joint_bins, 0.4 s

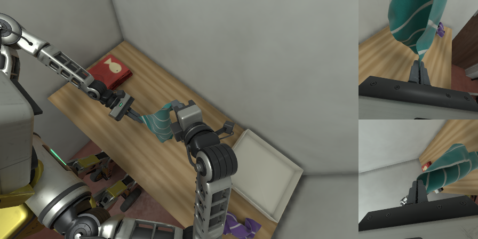R joints 94 61 -47 99 -61 78 73, 443 -191 1241, 39 77 -51, -18 -48 -86, 2. L joints 121 29 -132 122 -46 -4 -30, 391 -52 976, 20 -84 -51, -97 -24 1, 2. Torso joints 363. Base. Camera 280 -298 1653, 31 17 -94, 64 -77 8

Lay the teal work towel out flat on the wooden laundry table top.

130 119 126 114 128 139 112 0 189 99 97 141 170 130 152 7 128 128 128 128
